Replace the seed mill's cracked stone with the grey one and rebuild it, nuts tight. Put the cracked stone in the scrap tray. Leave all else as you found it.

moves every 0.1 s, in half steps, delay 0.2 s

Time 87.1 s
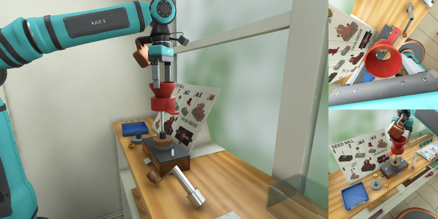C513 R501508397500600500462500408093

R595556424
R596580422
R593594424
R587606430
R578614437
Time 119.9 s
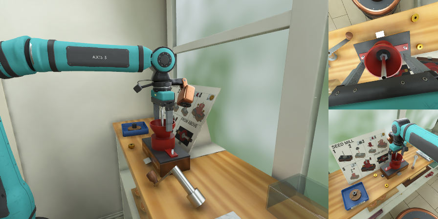C513 R498547399499600500463500593110

R498404508500488500460
R495396520500476500460
R492410534500458500460
R488442553500436500462
R482482571500416500500
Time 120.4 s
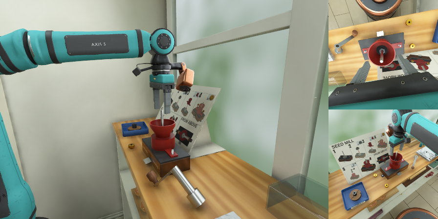C513 R497530402499600500452500588060

R479528587500396500500
R476564597502384501500
R476592602502380501500
R475606599503380499500
R476616597503386499500
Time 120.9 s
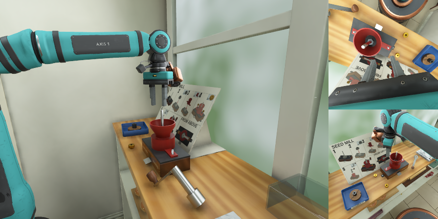C513 R494535420499600499406500534040

R475620590503392499500
R479622580502406501500
R483616564502422501500
R487604546502442501500
R490586529502462501500
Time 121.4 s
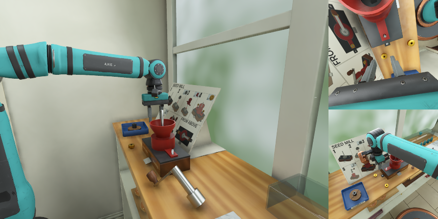C513 R489560438500600499408500462040

R494564515
R497542505
hold
hold
R498500499
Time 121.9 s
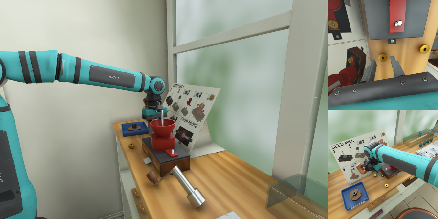C513 R488573442500600499415499447040

hold
hold
R498510499
R500522500
R500528500
R498526499501500498496
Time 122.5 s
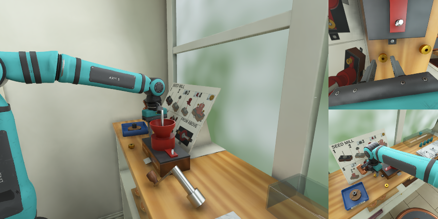C513 R488575442500600500415500447040

R498516499
R498506499501500498479
hold
hold
hold
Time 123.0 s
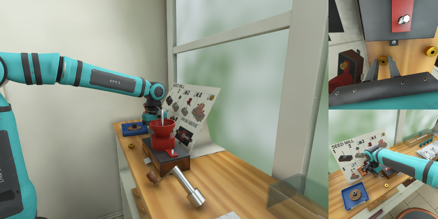C513 R488578442500600500415500447026

R498498499
R498488499500498500500
R499472495500494500500
R499450486500478500500
R501430470500458500500
R502414453500430500500
R501406438500408500500
R502404429500394500500
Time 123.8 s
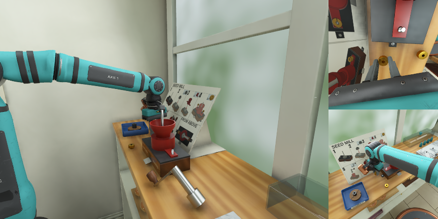C513 R489569438500600500428500430026

R501410427500390500500
R503424432497396501500
R501438438497406501500
R501458450498424499500
R502478462500442500500
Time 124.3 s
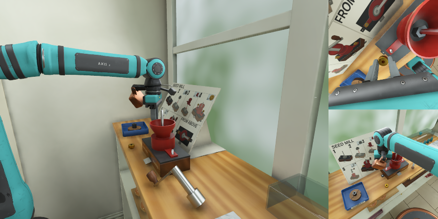C513 R489551424500600501494501400026

R500498477500464500500
R500510488
hold
hold
hold
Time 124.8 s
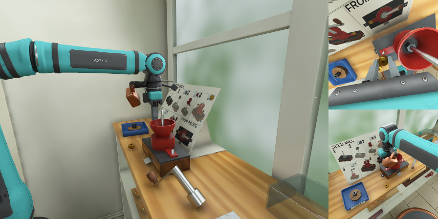C513 R490550419500600501521501402026

hold
R497500498
R494504499
R494512499
R496522500
R498534499
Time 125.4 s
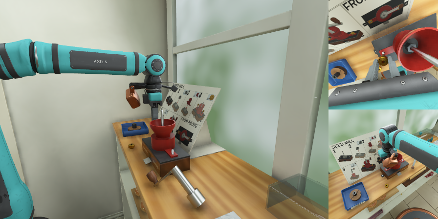C513 R489551419500600500521500402026

R500540500
R498538499
R498528499
R498516499
hold
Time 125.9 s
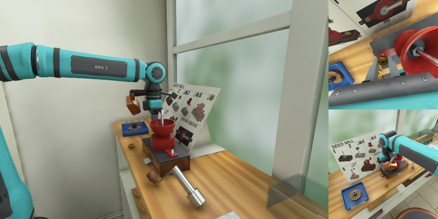C513 R489559419500600500521500402026

hold
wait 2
R498502499
R498508499
R498512499
R498510499500504500500
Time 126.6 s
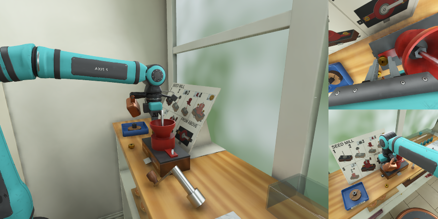C513 R489560419500600500521500402026

R498506499500532500500
R498502499500566500500
R497502501500602500500
R497502501500624500500
R497502501500638500500
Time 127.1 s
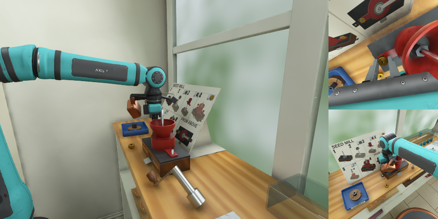C513 R490562419500600500499500400026

R498502499500644500500
R498502499500646500500
R498502499500646500500
R498502499500646500500
R498502499500646500500
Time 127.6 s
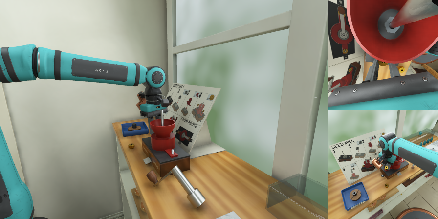C513 R490562419500600500416500445026

R498502499500646500500
R498502499500646500500
R498502499500646500500
R498502499500644500500
R498500499502632501500
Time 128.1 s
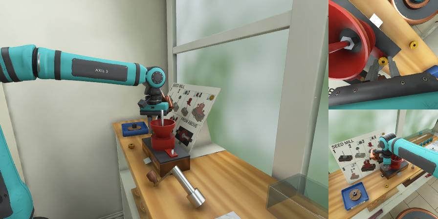C513 R490562419500600500410500545026

R498500499502608501500
R498500499500544500500
R498500499500476500510
R498500499500414500509
R498500499500380500500
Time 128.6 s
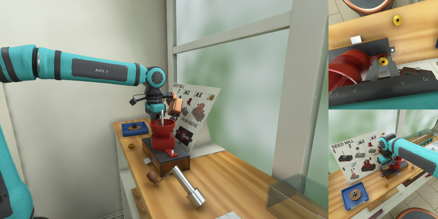C513 R490562419500600500461500592026

R497498498500362500500
R497498498500356500500
R497498498500356500500
R498498499500356500500
R498498499500356500500
